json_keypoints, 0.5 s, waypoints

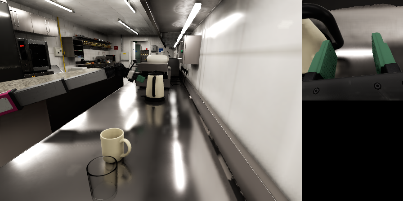R 1020 -258 191, 68 -63 -38, -65 -76 10, 55. Camera 389 -1144 358, 60 75 -28, 78 -62 2
{"arm": {"points": [938.3, -182.1, 236.2, 1043.9, -229.6, 187.2, 995.3, -286.3, 194.9]}}

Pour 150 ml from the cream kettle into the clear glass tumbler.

{"arm": {"points": [970.1, -126.5, 209.7, 1077.3, -182.8, 176.0, 1024.7, -236.0, 180.9]}}
